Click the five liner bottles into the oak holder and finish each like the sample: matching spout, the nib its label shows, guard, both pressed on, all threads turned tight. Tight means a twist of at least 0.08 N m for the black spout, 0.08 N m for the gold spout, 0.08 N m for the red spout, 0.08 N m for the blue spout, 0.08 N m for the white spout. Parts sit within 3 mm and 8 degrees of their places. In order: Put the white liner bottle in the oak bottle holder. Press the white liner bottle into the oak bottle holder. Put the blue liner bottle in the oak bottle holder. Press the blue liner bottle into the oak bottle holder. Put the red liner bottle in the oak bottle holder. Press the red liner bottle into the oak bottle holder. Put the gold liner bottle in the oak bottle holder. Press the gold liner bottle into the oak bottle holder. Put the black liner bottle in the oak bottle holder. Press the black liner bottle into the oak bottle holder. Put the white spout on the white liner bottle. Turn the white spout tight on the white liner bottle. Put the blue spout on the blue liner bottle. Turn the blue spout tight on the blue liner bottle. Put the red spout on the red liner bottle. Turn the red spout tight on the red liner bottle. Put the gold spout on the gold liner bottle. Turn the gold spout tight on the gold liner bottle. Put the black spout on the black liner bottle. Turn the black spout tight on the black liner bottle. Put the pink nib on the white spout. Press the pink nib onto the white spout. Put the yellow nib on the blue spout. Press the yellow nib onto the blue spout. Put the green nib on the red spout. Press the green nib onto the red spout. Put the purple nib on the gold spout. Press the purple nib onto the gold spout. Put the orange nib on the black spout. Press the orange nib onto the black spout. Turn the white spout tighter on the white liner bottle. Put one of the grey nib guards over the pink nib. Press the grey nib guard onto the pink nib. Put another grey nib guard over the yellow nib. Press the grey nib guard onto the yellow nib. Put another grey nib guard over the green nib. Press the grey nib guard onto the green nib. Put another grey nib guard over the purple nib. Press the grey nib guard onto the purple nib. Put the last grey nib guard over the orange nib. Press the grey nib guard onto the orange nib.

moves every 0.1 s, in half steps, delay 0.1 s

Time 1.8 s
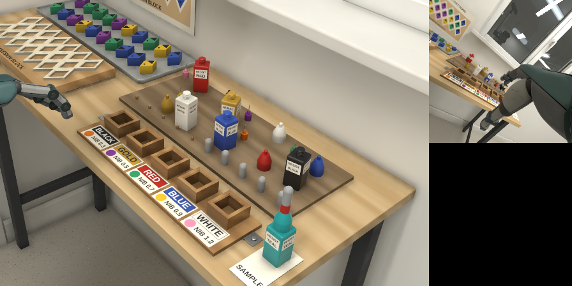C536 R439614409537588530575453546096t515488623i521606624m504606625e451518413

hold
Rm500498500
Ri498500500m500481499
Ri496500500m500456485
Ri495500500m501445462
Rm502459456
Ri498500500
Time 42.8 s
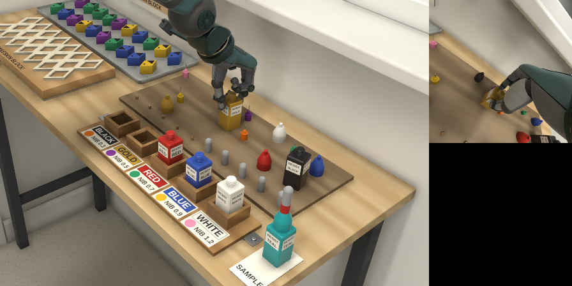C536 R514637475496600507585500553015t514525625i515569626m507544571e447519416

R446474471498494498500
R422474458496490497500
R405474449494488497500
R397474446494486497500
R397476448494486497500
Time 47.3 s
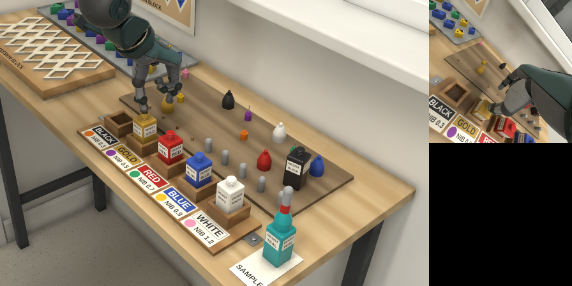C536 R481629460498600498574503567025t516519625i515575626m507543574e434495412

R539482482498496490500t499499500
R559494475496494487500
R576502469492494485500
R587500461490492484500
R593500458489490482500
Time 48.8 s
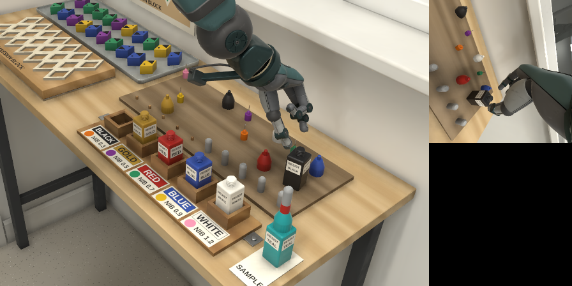C536 R540627434537589474557500582026t515518625i515575626m507543574e455512398

R505504497
R500500498
hold
R500502500
R500518498
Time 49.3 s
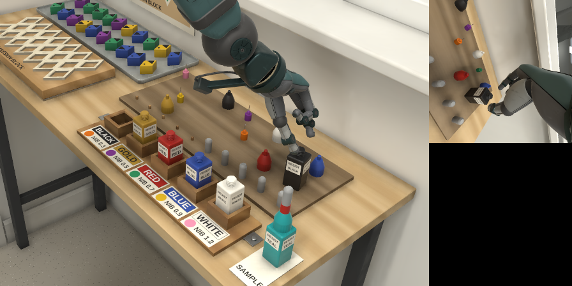C536 R541628433538589474557500582026t515518625i515575626m507543574e455513398

R500534498498498500500
R500540498
R500536500t500506500i500494500
R500522500
Rt500506500i500494500
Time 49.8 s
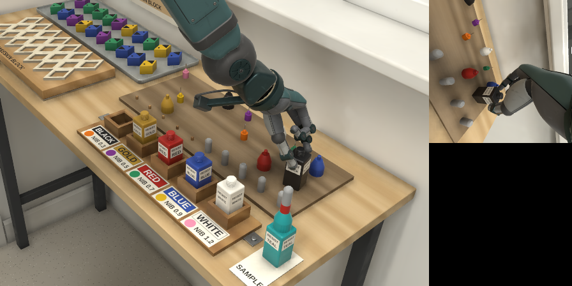C536 R541636433538588473556500583020t515522625i515571626m507543574e457519399

R500500500t500506500i500493500
Rt500506500i500493500
Rt500503499i500496499
Ri501497499m500500498
R500502500502502500500m500500497
R502500500509512509500
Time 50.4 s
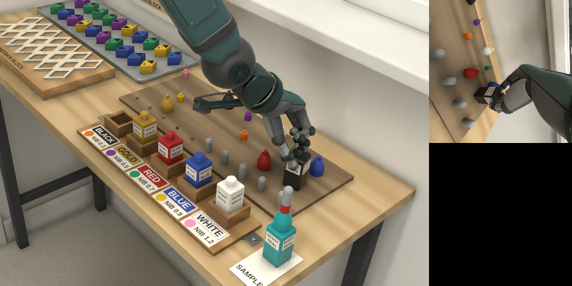C536 R541636433539588474556500583016t515524625i515568626m507544573e457519399

R504500499515524521500
R507500497522536526500
R507500495528546529500
R507502495532552527500
R505502495535554524500
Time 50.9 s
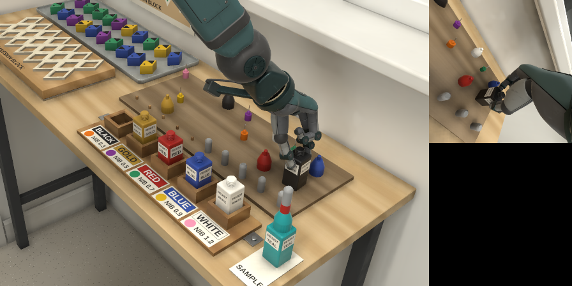C536 R542636433513598484579500562016t514524625i515568626m507543571e458521397

R503502494535556520500
R503502492536554516500
R503502492535550511500
R501498494531542507500t502503499m500500499
R494478497520526503500
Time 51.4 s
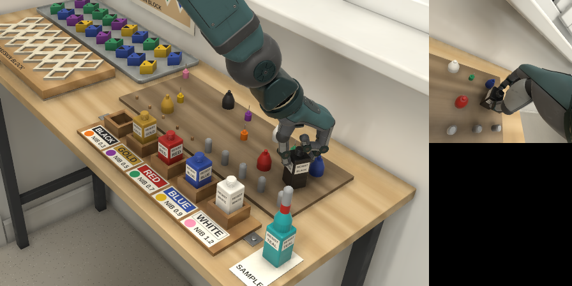C536 R542637433497599514598500517016t514524624i515568626m507543571e459520395

R487456504506508501500
R467444515500494500500
R445448526498490500500
R422460537498486500500
R404470546496482499500
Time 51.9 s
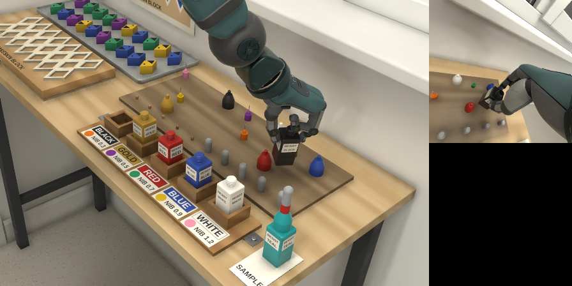C536 R530625438497598519599500516016t516524624i515568626m507543570e453506397

R395476551496478499500
R393480552496478499500
R393482552496478499500
R393482554496476501500
R393482554496476501500
